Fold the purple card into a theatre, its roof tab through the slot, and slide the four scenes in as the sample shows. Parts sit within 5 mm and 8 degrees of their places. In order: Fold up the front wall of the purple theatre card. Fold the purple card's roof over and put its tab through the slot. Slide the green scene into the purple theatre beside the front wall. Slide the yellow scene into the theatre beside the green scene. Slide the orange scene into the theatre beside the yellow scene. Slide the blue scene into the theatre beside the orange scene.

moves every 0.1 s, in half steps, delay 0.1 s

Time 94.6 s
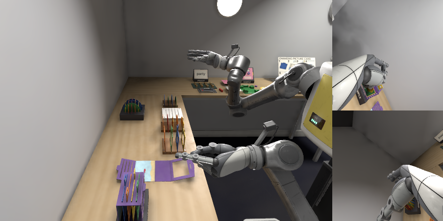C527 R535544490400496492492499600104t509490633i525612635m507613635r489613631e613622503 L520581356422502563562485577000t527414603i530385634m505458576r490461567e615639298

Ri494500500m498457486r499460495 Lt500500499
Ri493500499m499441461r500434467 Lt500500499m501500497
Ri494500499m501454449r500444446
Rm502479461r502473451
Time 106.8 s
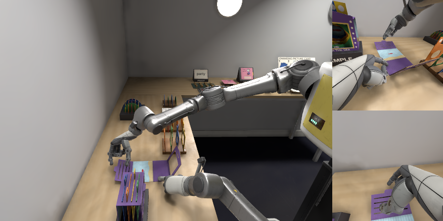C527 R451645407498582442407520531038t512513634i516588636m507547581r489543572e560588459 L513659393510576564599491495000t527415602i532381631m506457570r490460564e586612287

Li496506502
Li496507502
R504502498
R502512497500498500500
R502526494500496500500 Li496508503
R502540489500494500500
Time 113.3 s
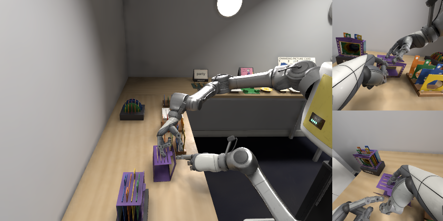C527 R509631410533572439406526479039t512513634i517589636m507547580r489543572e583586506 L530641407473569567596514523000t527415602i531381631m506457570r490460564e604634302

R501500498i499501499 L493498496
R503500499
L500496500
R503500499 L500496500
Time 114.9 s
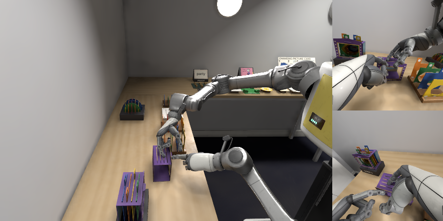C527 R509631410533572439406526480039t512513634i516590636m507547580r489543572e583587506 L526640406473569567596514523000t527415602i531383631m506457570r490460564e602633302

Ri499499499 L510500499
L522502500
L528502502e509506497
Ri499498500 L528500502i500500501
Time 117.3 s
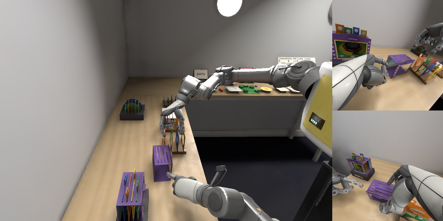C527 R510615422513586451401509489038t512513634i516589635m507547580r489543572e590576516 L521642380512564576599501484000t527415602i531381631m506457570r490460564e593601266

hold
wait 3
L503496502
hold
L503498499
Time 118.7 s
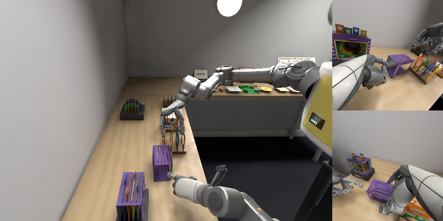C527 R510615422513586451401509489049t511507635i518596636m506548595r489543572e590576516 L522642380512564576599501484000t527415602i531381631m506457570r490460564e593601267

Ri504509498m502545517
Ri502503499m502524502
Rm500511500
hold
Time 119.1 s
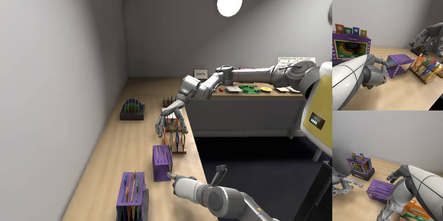C527 R510615422513586451401509489102t509490633i525609636m507607635r489543572e590576516 L521642380512564576599501484000t527415602i531381631m506457570r490460564e593601267

R504498505t501505500i500500499m500492500
R504498512502502504500t501508501i500496500m500488500
R506496530507504507500t502511501i500493500m500489500
R507494550509504511500t502510500i501495498m500492500
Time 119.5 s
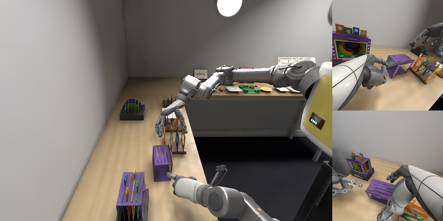C527 R510615424511587452401508490090t510496634i525604637m507602635r489543572e592576518 L521642380512564576599501484000t527415602i531381631m506457570r490460564e593601267

R508494570512506515500t502511500m500491500e540480534
R510492586516506520500t502510500i500496499m500489500
R511498589517506518500t502510500i500494500m500489500
R511506577513506513500t502510500i500491500m500489500
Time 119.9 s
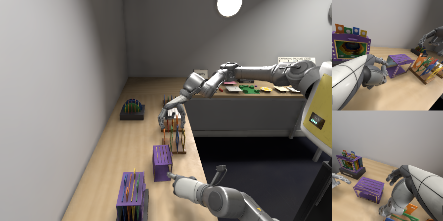C527 R511614441499592461400496495069t512509634i526598635m507590635r489543572e603571526 L522642380512564576599501484000t527415602i531381631m506457570r490460564e593601267

R507514555509504508500t502509500i500490500m500495500
R503516531t500503500i500489500m500496500
R503512514t500502500i500495500
Rt500502500i500495500
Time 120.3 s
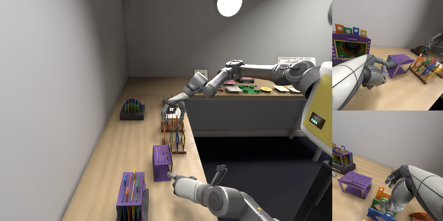C527 R512617452493594465400492497050t513518634i526586635m507582635r489543572e608571529 L521642380512564576599501484000t527415602i531381631m506457570r490460564e593601267

Rt500502500i500499500m500498500
Rt501512498i499493499m500494498r500500498
Rt500501500i500498500m500501500r500500499
Rm500502500
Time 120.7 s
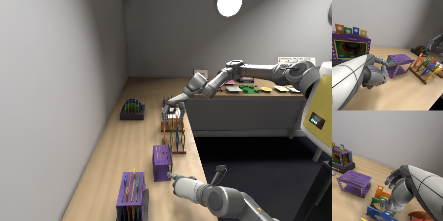C527 R512618452493594465400492497043t514522634i525583635m507579635r489543571e608571529 L522642380512564576599501484000t527415602i531381631m506457570r490460564e593601267

R501500498t499497501i500500501m500500501r500500501
R501508498t501504500i500496500m500494500
R501518498t501508500i500492500m500490500
R499530497t502510500i500490500m500489500
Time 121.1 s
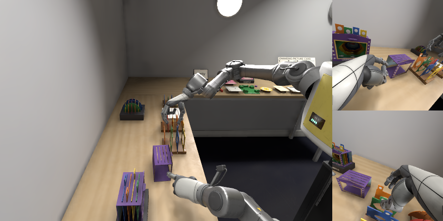C527 R511619452493594466400492497040t514523634i525580636m507578635r489543571e608571529 L522642380512564576599501484000t527415602i531381631m506457570r490460564e593601267

R499538497501498503500t501509500i500489500m500495500
R501534498t500503500i500495500m500496500
R503524499500500500500t500502500i500496500
R504512498
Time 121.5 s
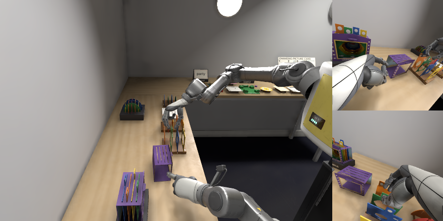C527 R511627452493594466401491496019t516533634i525568636m507568635r489543571e609577528 L521642380512564576599501484000t527415602i531381631m506457570r490460564e593601267

Rt500507499i500495499m500496499r500500498
Rt500501500i500499500m500499500r501500500
Rt500503499i500497499m500498499r500500499
Rt500499500i500499500m500500501r500500501
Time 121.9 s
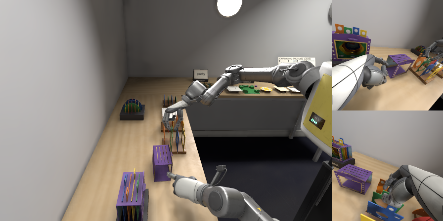C527 R511628452493594465400491496013t516536634i525565635m507565635r490543571e609578528 L522642380512564576599501484000t527415602i531381631m506457570r490460564e593601267

Rt500503500i500496500m500496500
Rt500502501m500496501
Rt500503501i500496500m500495500
Rt500503500i500495500m500495500
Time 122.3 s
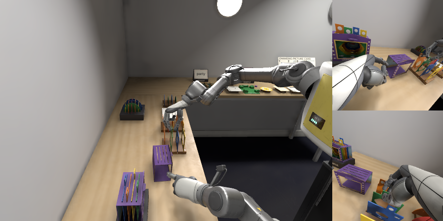C527 R511628452493594466400491496008t516538634i526561635m507562635r489543571e609578528 L522642380512564576599501484000t527415602i531381631m506457570r490460564e593601267

Rt501505500i500495500m500495500
Rt501505500i500495500m500495500
hold
Rt500504499i499498499m500498499
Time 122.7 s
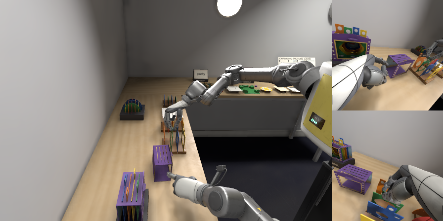C527 R511628452493594466400491496000t517541635i526557636m507557636r489543571e609578528 L522642380512564576599501484000t527415602i531381631m506457570r490460564e593601267

Rt501510496i498495498m500496497r500500497
R501488498t502516494i498493497m499494496
R501474498t501515494r500500497
R503454499t501515495i498491497m499492497r500500497
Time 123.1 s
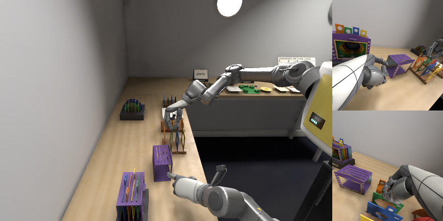C527 R511625452493594466400491496000t517543634i525556636m506556635r489543568e609576528 L521642380512564576599501484000t527415602i531381631m506457570r490460564e593601267

R504436498t501515495r500500497e491456506
R504412498t501515495r500500497
R502396497t501516494m500494496r500501497
R501388498t501516494r500501497
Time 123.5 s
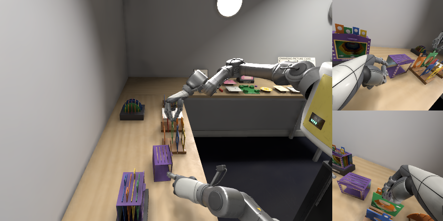C527 R511608452493594466400491496000t517542634i525556636m506555635r489544565e608565530 L522642380512564576599501484000t527415602i531381631m506457570r490460564e593601267

R502392494t501516494r500501497
R495414463503498502500t501516494
R489444430507494504500t501515494r500501498
R482476404511492505500t501515494
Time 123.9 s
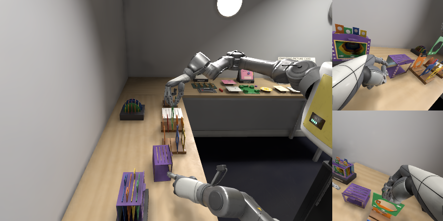C527 R510590445492594468401489494000t517543634i525556636m507556635r489545561e601558527 L522641380512564576599501484000t527415602i531381631m506457570r490460564e593601267

R480500393511492505500t501515494r500502499e413528440
R483510400508494506500t501515494m500494497
R489510416504496505500t501515494
R494508441t501515494
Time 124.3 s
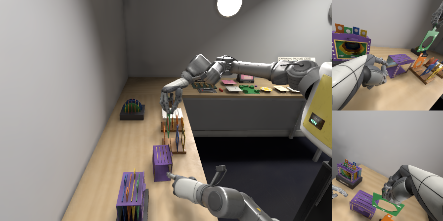C527 R506591426491596473401487489000t517542634i525556636m507556635r489547560e588562517 L521642380512564576599501484000t527415602i531381631m506457570r490460564e593601267

R496506466502498501500t501515495
R500502486t500515495
R502500497499500502500t500515495
R503498499t501516494
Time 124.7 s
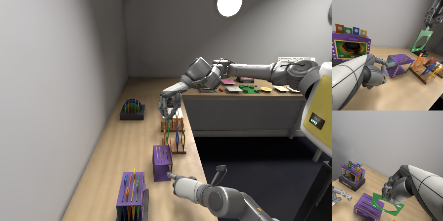C527 R504592420490596474402487488000t517542634i525556636m507556635r489547560e581565511 L522642380512564576599501484000t527415602i531381631m506457570r490460564e593601266

Rt501516494
Rt500516494
Rt500516494
R503500495t500516494
R504500486501500498500t500516494
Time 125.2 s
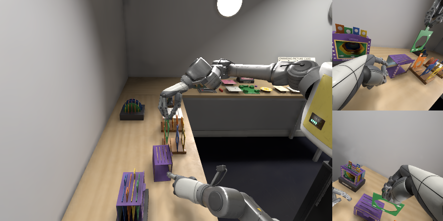C527 R504593420490596473402486488000t517542634i525556636m507556635r489547560e582566511 L521642380512564576599501484000t527415602i531381631m506457570r490460564e593601266

R504506472t500516495
R505514456501502498500t500516495m499494498
R506524451t500516494
R504532457t500515494m499494497
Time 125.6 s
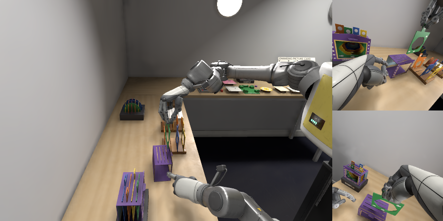C527 R505596411491596474401488489000t517543634i525556636m507556636r489547560e577569505 L521642380512564576599501484000t527415602i531381631m506457570r490460564e593601267

R504534469t500515494
R503524481t500515494
R505514489t500515494
R504512493t500515494
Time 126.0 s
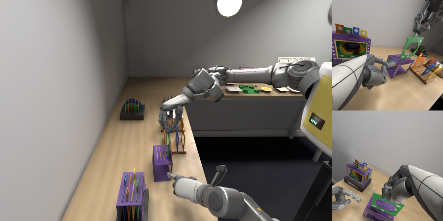C527 R505601407491596474401488489000t517542634i525556636m507556635r489547560e575573502 L521642380512564576599501484000t527415602i531381631m506457570r490460564e593601267

R503508495t500515494
Rt500515494
Rt500515494
Rt500515495
Rt500515495
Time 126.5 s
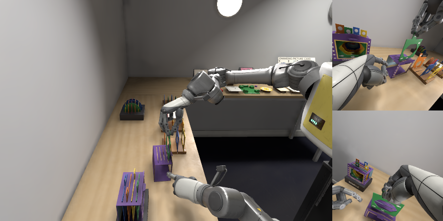C527 R506603406491596474401488489000t517542634i525556636m507556635r489547560e575575501 L521642380512564576599501484000t527415602i531381631m506457570r490460564e593601266

Rt500515495
Rt500516494
R502498501t500516494
Rt500516494
Rt500516494
Rt500515494
Rt500515495
Rt500515495
R502500501t500515495
R501502503t500516494
R501506503t500516494
R502508501t500516494e500500500
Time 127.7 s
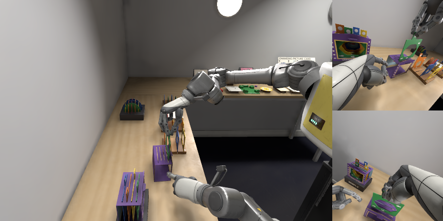C527 R505604406491596474401488489000t517542634i525556636m507556635r489547560e575576501 L522642380512564576599501484000t527415602i531381631m506457570r490460564e593601266

R503506499t500515494
Rt500515494
Rt500515495
Rt500515495
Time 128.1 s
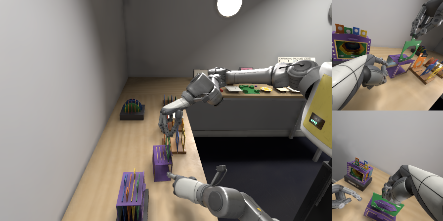C527 R505605406491596474401488489000t517542634i525556636m507556635r489547560e575575502 L522642380512564576599501484000t527415602i531381631m506457570r490460564e593601267

Rt500515495
R504504498t500515495
R503510495501500503500t500515494
R502520501496500502500t500515494m499495498
R501528510491500499500t500515494
R499538519485500497500t499515495 L502498501
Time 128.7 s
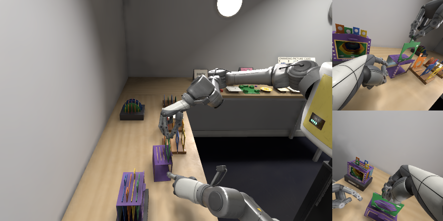C527 R505607406490596473401487489000t517542634i525556636m507556635r489547560e576578502 L522642380512564576599501484000t527415602i531381631m506457570r490460564e593601267

R498546521482500498500t499515494
R499558516486500500500t499515494
R498564506t499515494
R499556502t499515495i499493497
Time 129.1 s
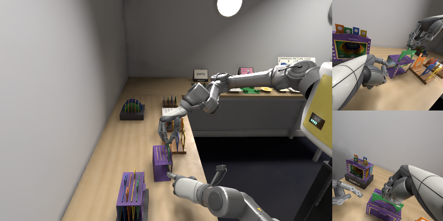C527 R504620410491592463401487491000t517542634i525556636m506556636r489547560e583588505 L521642380512564576599501484000t527415602i531381631m506457570r490460564e593601267

R501542498t499515495e506520494
R501526498t499515495e502512494
R501516498t499515494m500494497
Rt499515494
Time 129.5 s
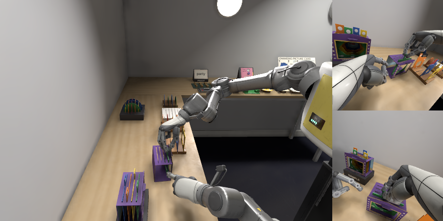C527 R504628409491592462401487491000t517542634i526556636m506556636r489547560e585592504 L521642380512564576599501484000t527415602i531381631m506457570r490460564e593601267

Rt499511496i498495498m500496498
R502498501t500504499i499498499m499499499
Rt500499500i500501500m499500500
Rm500501500
Rt500499500i500501500m500501500
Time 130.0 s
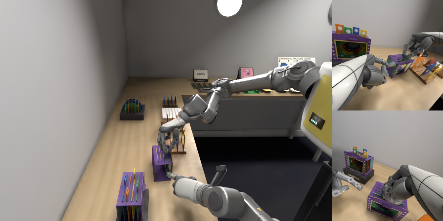C527 R504629409491592463401487491000t517541634i526557636m506557636r489547560e585592504 L521642380512564576599501484000t527415602i531381631m506457570r490460564e593601267

Ri500501500m500502500
R503498499t500497500i500503500m500503500
Rt499493500i500508500m500508500r500499503
Rt499494500r500499506
Rt499497500
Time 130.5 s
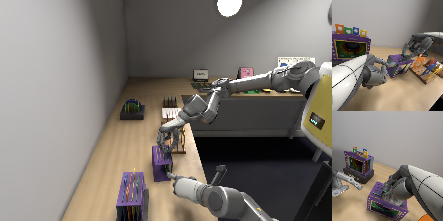C527 R504629409491592463401487491010t516536634i526562636m507563636r489546562e585592504 L521642380512564576599501484000t527415602i531381631m506457570r490460564e593601267

Rr500499506
Ri499501500r500498505
Rr500498504
hold
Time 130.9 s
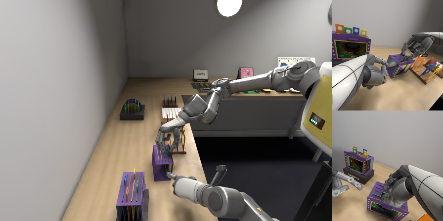C527 R504629409491592463401487491015t516535634i526566636m506566636r489545569e585592504 L521642380512564576599501484000t527415602i531381631m506457570r490460564e593601267

R503496499
R503488499r500500501
R503476502m500501500
R507460514498500499500
